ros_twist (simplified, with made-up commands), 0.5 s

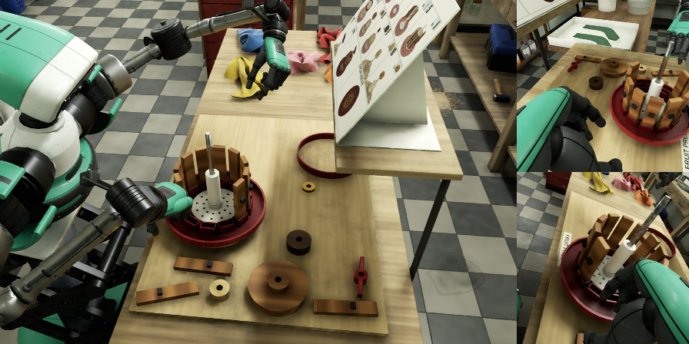R 390 -157 155, -17 13 -98, 34 94 7, 27, tips 15 18 124, 15 75 125, 6 44 74, -10 40 66, -21 39 60. L 540 235 240, -48 -34 -81, -57 82 0, 28, tips 15 -17 124, 15 -77 126, 6 -43 74, -10 -40 66, -22 -39 60. Base. Camera 652 -749 826, -8 75 -66, 99 10 -1

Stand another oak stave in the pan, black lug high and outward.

right_twist: {linear: {x: 0.012, y: -0.129, z: -0.124}, angular: {x: -0.11, y: -0.28, z: 0.98}}
right_gripper: {position: 0.022}
right_thumb: {thumb_x: 0.000, thumb_y: 0.001, thumb_z: 0.001}
right_index: {index_x: 0.000, index_y: 0.000, index_z: 0.001}
right_middle: {middle_x: -0.001, middle_y: 0.001, middle_z: 0.000}
right_ring: {ring_x: -0.002, ring_y: 0.000, ring_z: 0.000}
right_little: {little_x: 0.000, little_y: 0.000, little_z: 0.000}
left_twist: {linear: {x: 0.000, y: 0.000, z: 0.000}, angular: {x: 0.00, y: 0.00, z: 0.00}}
left_gripper: {position: 0.028}
left_thumb: {thumb_x: 0.000, thumb_y: 0.000, thumb_z: 0.000}
left_index: {index_x: 0.000, index_y: 0.000, index_z: 0.000}
left_middle: {middle_x: 0.000, middle_y: 0.000, middle_z: 0.000}
left_ring: {ring_x: 0.000, ring_y: 0.000, ring_z: 0.000}
left_little: {little_x: 0.000, little_y: 0.000, little_z: 0.000}
cmd_vel: {linear: {x: 0.000, y: 0.000}, angular: {z: 0.000}}
